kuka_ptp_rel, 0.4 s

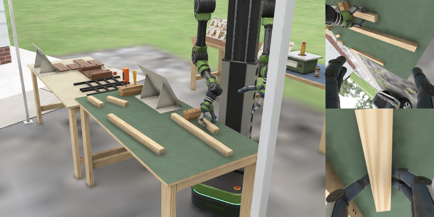R joints -43 -14 87 -44 -61 -79, 362 -45 826, 13 17 -98, -81 58 -1, 29, tips 0 -22 144, 12 24 146, -12 24 146. L joints 19 6 109 16 -91 -125, 529 236 1097, 13 -71 -70, 55 63 -54, 126, tips 0 75 145, 12 -74 147, -12 -74 147. Torso joints 811. Base. Camera 2385 701 1815, -81 -44 -38, -47 88 0

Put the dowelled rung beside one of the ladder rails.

R: PTP_REL {A1 0.01, A2 -2.34, A3 9.51, A4 2.44, A5 -5.26, A6 -5.43}
R: GRIP(14.5)
